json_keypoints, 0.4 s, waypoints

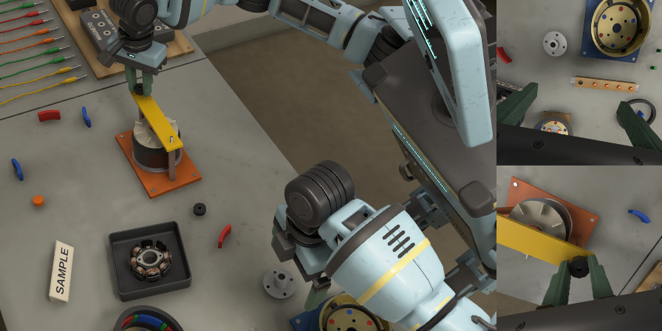R 573 -440 155, -1 0 -100, 69 -73 -1, 25. L 486 112 217, 1 -1 -100, 0 100 -1, 110. Base. Camera 810 479 1029, -32 -56 -76, -91 40 9
{"right": {"points": [573.4, -439.9, 275.0, 557.2, -423.5, 155.1, 588.1, -456.2, 154.9]}, "left": {"points": [485.6, 112.4, 337.1, 486.4, 176.7, 216.7, 486.4, 46.7, 217.5]}, "base": [0.0, 0.0, 0.000]}

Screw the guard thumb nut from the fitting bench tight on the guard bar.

{"right": {"points": [572.8, -439.0, 275.0, 552.1, -413.5, 154.9, 593.0, -466.0, 155.1]}, "left": {"points": [485.6, 112.6, 337.7, 486.4, 176.9, 217.3, 486.5, 46.9, 218.1]}}
